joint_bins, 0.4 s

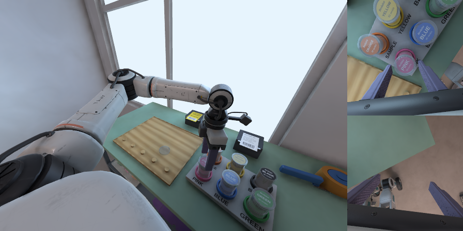R joints 152 78 -120 111 -67 114 -120, 329 -400 273, 0 0 -100, -42 -91 0, 128. L joints 105 47 -100 109 -80 88 16, 432 199 121, 0 0 -100, -72 -70 0, 68. Torso joints 309. Base. Camera 131 66 502, 58 63 -52, 73 -68 0

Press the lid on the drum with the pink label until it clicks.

128 128 128 128 128 128 128 255 129 128 128 128 129 129 128 83 128 128 128 128
